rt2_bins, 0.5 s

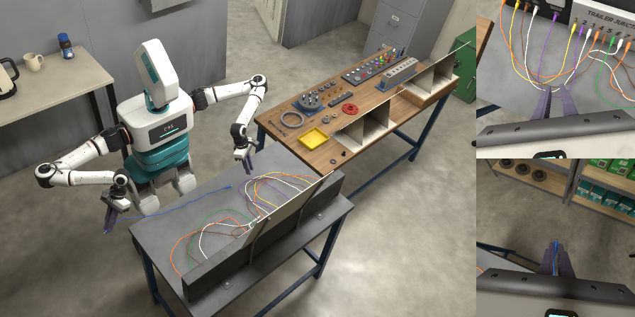R 306 -435 161, 14 -48 -86, -96 -27 0, 11. L 419 285 155, 26 14 -95, 48 -88 1, 22. Base. Camera 1389 -667 1716, -50 45 -74, 63 78 4

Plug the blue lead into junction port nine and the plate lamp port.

0 128 128 128 128 128 128 255 110 93 97 138 117 182 211 128 128 128
